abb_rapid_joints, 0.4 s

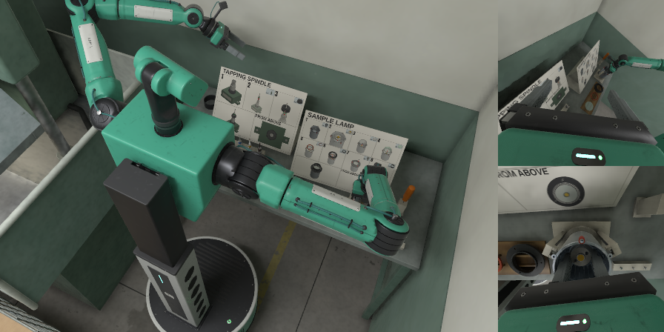R joints 16 84 -47 102 -104 58 6, 426 -566 914, 7 0 -100, 21 -98 1, 37. L joints 126 44 -117 113 135 -28 173, 561 44 1346, 23 -78 -58, -85 -45 27, 110. Torso joints 791. Base. Camera -500 -549 2283, 52 28 -81, 46 -89 -1
T_ROB_R: MoveAbsJ [15.7,84.5,-46.5,101.6,-104.1,57.5,6.4], vmax, fine, tool0;
T_ROB_R: g_MoveTo 36.8;
T_ROB_L: MoveAbsJ [126.2,44.5,-116.8,113.3,134.8,-28.4,172.7], vmax, fine, tool0;
T_ROB_L: g_MoveTo 110.0;
Set_torso [790.9];
Set_base [0.0,0.0,0.0];

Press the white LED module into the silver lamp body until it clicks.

T_ROB_R: MoveAbsJ [15.6,84.4,-46.6,101.5,-103.8,57.5,6.2], vmax, fine, tool0;
T_ROB_R: g_MoveTo 26.9;
T_ROB_L: MoveAbsJ [126.2,44.4,-116.7,113.2,134.9,-28.5,172.7], vmax, fine, tool0;
